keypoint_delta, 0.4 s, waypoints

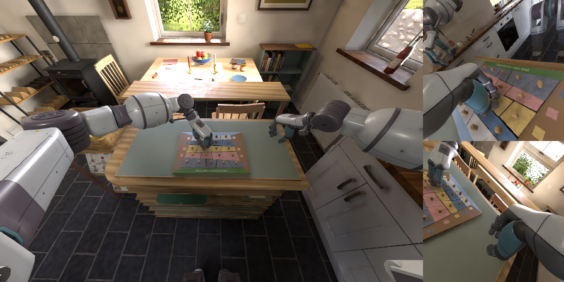R 331 517 483, -1 100 5, -42 -5 90, 26, tips 21 35 153, 33 81 154, 9 82 155. L -43 612 501, 5 100 -7, -84 8 54, 0, tips 22 -46 153, 34 -67 155, 9 -64 155. Base. Head 0 49. Camera 662, 0 75 66, 100 0 0

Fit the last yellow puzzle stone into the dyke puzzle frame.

R500500499497499505501500497t500500500m500500500 L502502502497501497497501497t500493498i499503498m499502498 B500500500 E500499
